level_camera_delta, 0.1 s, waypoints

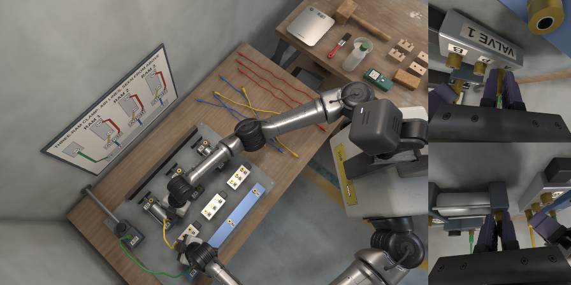R -163 1081 42, -26 82 -51, 89 0 -45, 12. L -129 1100 -66, -54 82 17, -30 0 -95, 12. Base. Camera 1170, 0 95 31, 100 0 0

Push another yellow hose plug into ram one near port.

R500497500499499500507 L500497500499500499507 B500500500
